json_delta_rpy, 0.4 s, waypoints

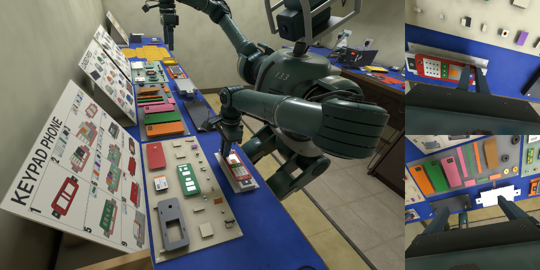R 433 -348 280, 0 0 -100, 0 -100 0, 110. L 329 132 34, 0 0 -100, 1 -100 0, 14. Base. Camera 580 596 480, -27 -76 -59, -95 30 5

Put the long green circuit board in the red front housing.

{"left": {"position": {"x": 25.5, "y": 11.4, "z": 8.3}, "rotation": {"roll": 0.0, "pitch": 0.0, "yaw": 15.5}}}
